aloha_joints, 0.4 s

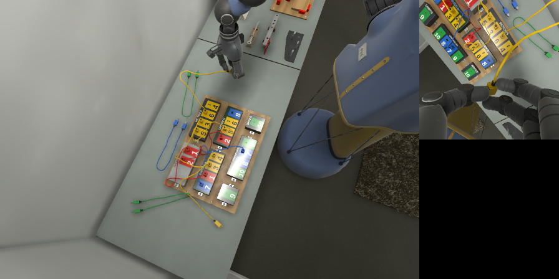R joints 137 14 -115 99 -64 47 -122, 688 67 1191, -8 9 -99, 47 -88 -12, 0, tips 0 -11 158, 15 20 163, -15 0 157. Torso joints 606. Base. Camera 724 614 2005, 5 -32 -95, -100 -1 -5
[2.384, 0.244, -2.012, 1.726, -1.122, 0.824, -2.124, 0.00, 0.000, -0.011, 0.158, 0.015, 0.020, 0.163, -0.015, 0.000, 0.157, 0.606, 0.000, 0.000, 0.000]

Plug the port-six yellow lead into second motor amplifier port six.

[2.386, 0.259, -1.966, 1.663, -0.992, 0.657, -2.198, 0.00, 0.000, 0.006, 0.146, 0.015, -0.001, 0.151, -0.015, -0.009, 0.151, 0.606, 0.000, 0.000, 0.000]
